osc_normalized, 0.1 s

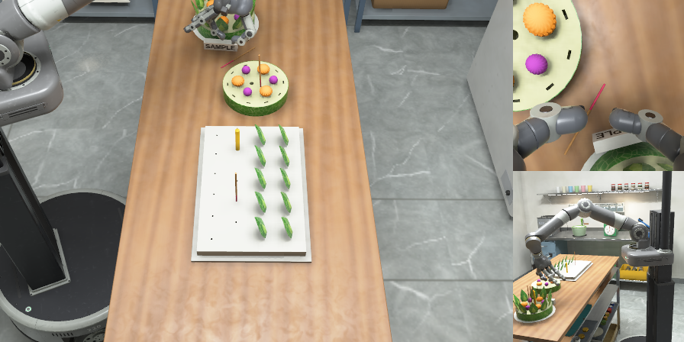R 673 74 110, -22 -11 -97, -71 70 8, 20, tips 0 -23 158, 30 123 159, 0 20 160, -30 125 157. Base. Camera 183 -1234 1293, 25 55 -80, 92 -40 1

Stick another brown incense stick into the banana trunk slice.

[-0.010, 0.015, -0.062, -0.012, 0.014, 0.089, 0.74, 0.000, 0.000, 0.000, 0.000, 0.000, 0.000, 0.000, 0.000, 0.000, 0.000, 0.000, 0.000, 0.000, 0.000, 0.000]
